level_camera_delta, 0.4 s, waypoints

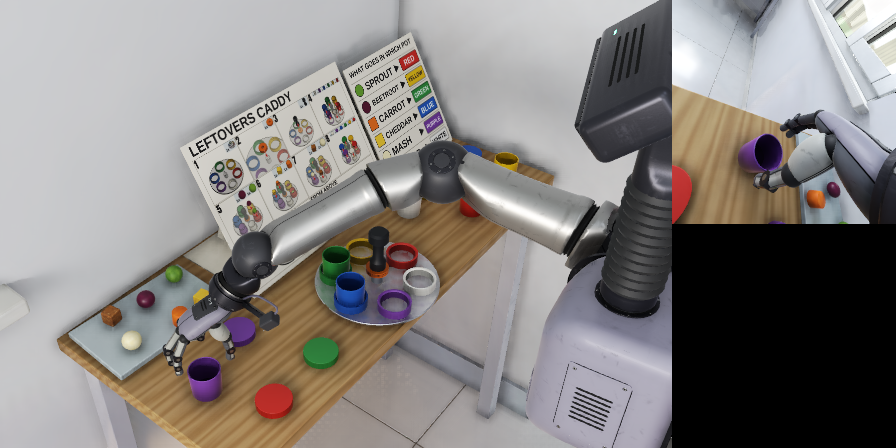R -207 879 794, 0 100 0, -95 0 -30, 67, tips 13 0 105, 20 79 106, 5 79 105, -8 34 56. Base. Camera 950, 0 61 79, 100 0 0

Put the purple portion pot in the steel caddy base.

R496527501500500500487t500512500i500494500m500493500r500500499 B500500500
